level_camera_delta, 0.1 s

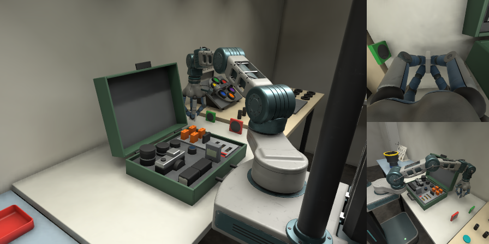R 65 484 1300, 0 100 1, -100 0 -7, 16, tips 0 -16 156, 17 0 156, 0 19 156, -18 0 157. Base. Camera 563, 1 38 93, 100 -4 0

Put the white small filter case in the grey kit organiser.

R514482467499517501485t500507497i489500495m500487493r513500493 B500500500
